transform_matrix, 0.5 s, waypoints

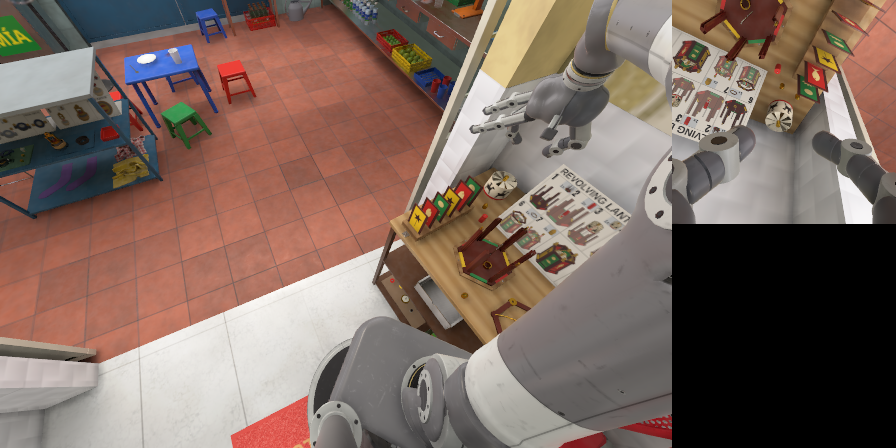R 633 -32 505, 26 -13 -96, 25 97 -6, 46, tips 0 -36 176, 30 125 157, 0 33 178, -30 124 157. Base. Camera 23 184 925, 47 22 -86, 41 -91 -1
matrix: -0.931 0.251 0.264 0.633 0.225 0.966 -0.125 -0.032 -0.286 -0.058 -0.956 0.505; gripper: 0.046; thumb: 0.000 -0.036 0.176; index: 0.030 0.125 0.157; middle: 0.000 0.033 0.178; ring: -0.030 0.124 0.157
base: 0.000 0.000 0.000

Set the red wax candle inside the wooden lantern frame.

matrix: -0.692 0.701 0.171 0.677 0.698 0.711 -0.086 -0.057 -0.181 0.060 -0.982 0.464; thumb: 0.000 -0.035 0.176; index: 0.030 0.125 0.156; middle: 0.000 0.034 0.178; ring: -0.030 0.125 0.156
